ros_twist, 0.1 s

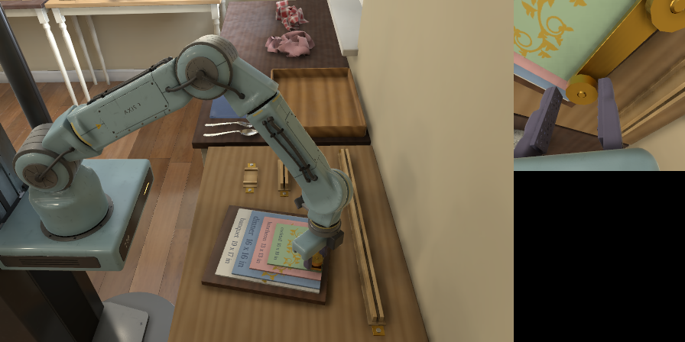R 637 -66 67, 0 -1 -100, 73 68 0, 39. Base. Camera 544 -650 819, -6 75 -65, 100 4 -4

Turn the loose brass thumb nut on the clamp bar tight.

twist: {linear: {x: -0.038, y: 0.015, z: -0.001}, angular: {x: 0.02, y: -0.01, z: 2.12}}
gripper: {position: 0.040}
cmd_vel: {linear: {x: 0.000, y: 0.000}, angular: {z: 0.00}}
